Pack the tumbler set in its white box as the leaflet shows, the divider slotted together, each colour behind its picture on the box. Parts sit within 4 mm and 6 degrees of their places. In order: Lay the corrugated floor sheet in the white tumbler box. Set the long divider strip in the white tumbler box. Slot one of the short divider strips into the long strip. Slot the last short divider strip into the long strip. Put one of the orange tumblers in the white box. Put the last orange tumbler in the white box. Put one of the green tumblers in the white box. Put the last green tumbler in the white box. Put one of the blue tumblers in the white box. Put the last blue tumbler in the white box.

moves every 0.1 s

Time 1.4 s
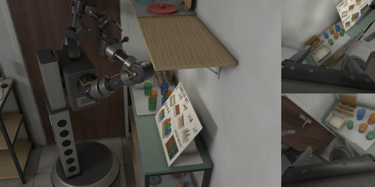C535 R464691623506573568583534456110e499663532 L459675665566573484440540431110e391636733

hold
B499500498
B497500491
B495500482
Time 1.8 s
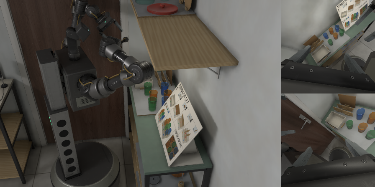C535 R464691623507573568583534455110e498663531 L459675664566573484439540431110e392636732

B492500472
B490500464
B487501456
R499500499 B485501448
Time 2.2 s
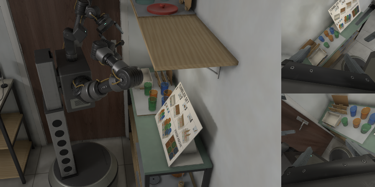C535 R459691611515573567577534446110e485663518 L459675653564573476431540439110e399636729

B483501442
L499500498 B481501435
B479501429
B478502424
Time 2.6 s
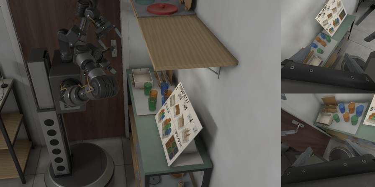C535 R449691594527573563565534432110e457663498 L456675634558573464421540453110e412635722

R499499499 L499499500 B477502420
B475502417
B475502417
B475502415
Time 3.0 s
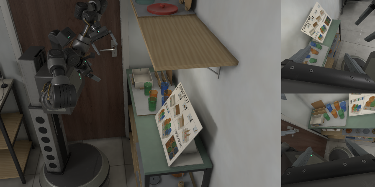C535 R431691575542573554547534418110e417663481 L448675613548573451412540474110e426635709

B475502416
B475502416
B476502418
B477502422
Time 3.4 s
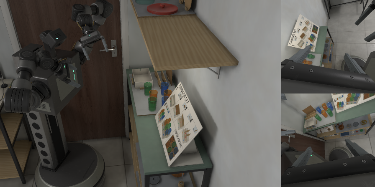C535 R409691562554573543526534409110e372663474 L435675594535573441408540496110e437635692

B478502426
B479502431
B481501436
B483501442
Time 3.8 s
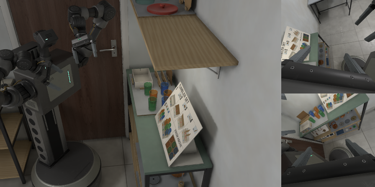C535 R389691555561573531507534406110e334663476 L421674582522573436409540514110e442635677

B485501449
B487501456
R501500501 B490501466
L502500501 B493501473
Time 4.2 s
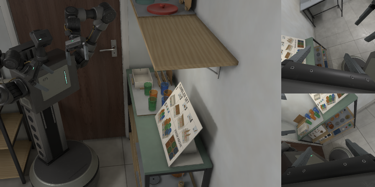C535 R377691553564573524496534406110e311663482 L412674576515573433412540524110e444635667

B495501482
R502500500
hold
hold
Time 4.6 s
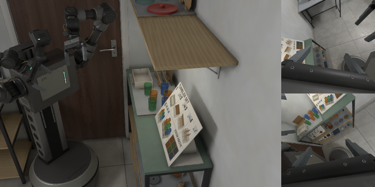C535 R375691553565573522494534406110e306663483 L410675575513573433412540526110e445636664

hold
hold
hold
L500498509500505505460 B500500500
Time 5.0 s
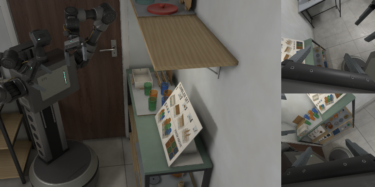C535 R375691553565573522494534406110e306663483 L410674575512573433412539527110e445636664

L501496520499512510460
L503493533499519517460
L503491543499525521460
L502489549498529524472
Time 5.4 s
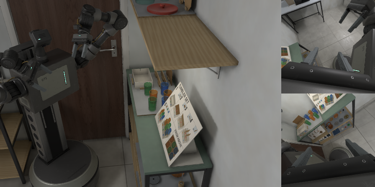C535 R375691553565573522494534406110e306663483 L411672587481572433415522547063e461650677

L502488550498530524500
L503487551498530524500
L504487552498531523500
L507488553498532522500
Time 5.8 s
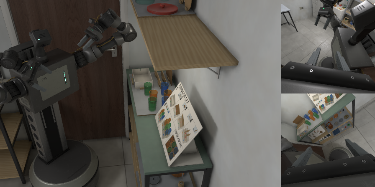C535 R375691553565573522494534406110e306663483 L412667608434555449438500579050e476677690

L511489554497533521500
L514491554496534520500e519564494
L517493554496535519500e519567477
L520496553495534518500e520575450
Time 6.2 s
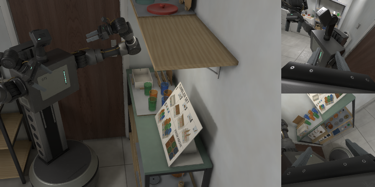C535 R375691553565573522494534406110e306663483 L417663630406531484481493598050e484702689

L524499551494534517500e515581415
L529502548494532516500e503579388
L532505546494531516500e485566373
L535509545493530515500e468547370
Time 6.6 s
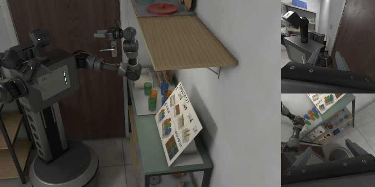C535 R376691553565573522494534406110e306663483 L429664652404508528528505596050e486732652

L540512546492531514500e454524375
L544517543492529512500
L546521538492526509500
L548524535492523507500
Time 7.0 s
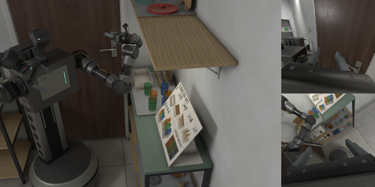C535 R375691553565573522494534406110e306663483 L447671669420499559558522579050e468736610

L548526532492521505500
L549529529491518502500
L549530526490516500500
L549531523489514498500
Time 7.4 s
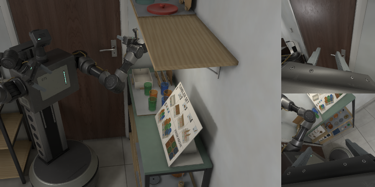C535 R375691553565573522494534406110e306663483 L466682681435505576573533561050e458722595

L548533521489512496500
L549535520488511494500
L549535519487510492500
L549536517485509490500
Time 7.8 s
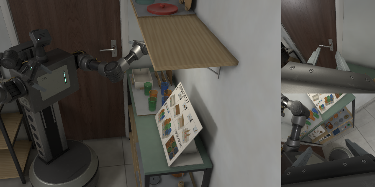C535 R375691553565573522494534406110e306663483 L486696689446523581582535545050e459701596

L548537516484507488500
L548537514483506487500
L549538513481506485500
L550539512480506484500
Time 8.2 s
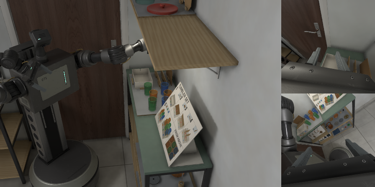C535 R375691553565573522494534406110e306663483 L503710694457547577590530532050e464680611

L550538512479505483500
L549538511479505482500
L550538510478505481500
L548535509479504482500
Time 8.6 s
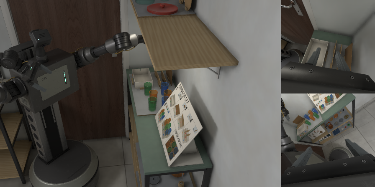C535 R375691553565573522494534406110e306663483 L526728699479578559597513518050e470669632

L544531508481503483500
L535526506485503486500
L526520505489503489500
L516514504493502493500
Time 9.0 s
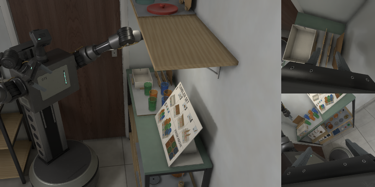C535 R375691553565573522494534406110e306663483 L538738702494590543599500514050e474668648

L508511503
L502508503
L500505502
hold
